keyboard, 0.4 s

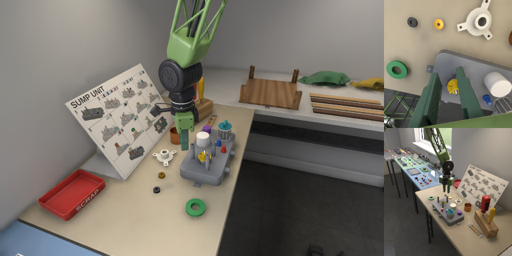R -33 432 575, 0 100 0, -19 0 98, 26. Camera 546, -1 53 85, 100 2 0

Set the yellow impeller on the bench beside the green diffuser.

> d58 f4 w13 e27
